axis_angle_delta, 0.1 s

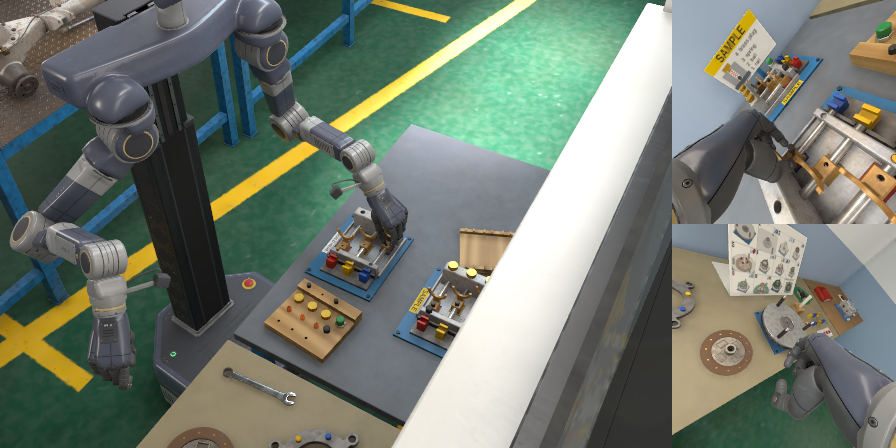R 356 -521 222, 0 0 -100, 67 -75 0, 10, tips 18 29 106, 18 65 108, 6 43 74, -10 40 66, -21 39 59. L 473 198 59, 4 4 -100, -98 21 -3, 10, tips 15 -30 125, 15 -65 126, 6 -44 75, -10 -40 66, -21 -39 60. Base. Camera 1123 -849 1358, -43 55 -71, 80 60 -2

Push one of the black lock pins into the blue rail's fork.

right position: 0.0 0.0 0.0; gripper: 1.0; thumb: 0.0 0.0 0.0; index: 0.0 0.0 0.0; middle: 0.0 0.0 0.0; ring: 0.0 0.0 0.0; little: 0.1 0.0 0.0
left position: -0.1 0.1 0.7; gripper: 1.3; thumb: -0.1 0.3 0.0; index: 0.0 -0.1 0.0; middle: 0.0 0.0 0.0; ring: 0.0 0.0 0.0; little: 0.0 0.0 0.0
base: 0.0 0.0 0.0
